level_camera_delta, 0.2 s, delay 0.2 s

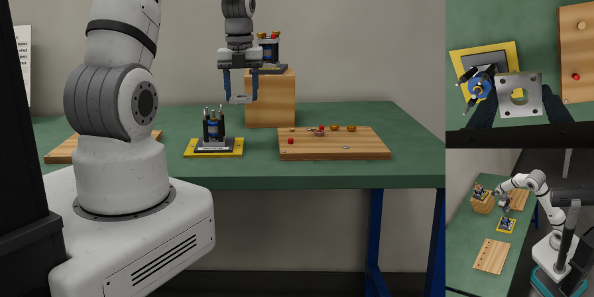R 38 241 1110, 1 100 0, 99 -1 -14, 57. Base. Camera 383, -1 33 95, 100 4 0

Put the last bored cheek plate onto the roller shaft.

R427491507501494500490 B500500500
